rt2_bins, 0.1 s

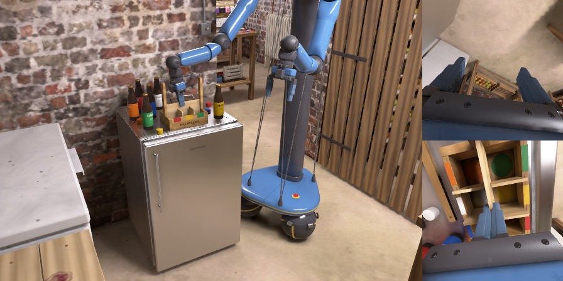R 611 -316 960, -13 6 -99, 43 90 0, 4. L 558 215 1094, 27 0 -96, 0 100 0, 94. Base. Camera 1939 913 1626, -71 -55 -44, -61 79 -1

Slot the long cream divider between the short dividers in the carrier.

0 128 128 122 128 128 128 255 128 128 128 128 128 128 0 128 128 128
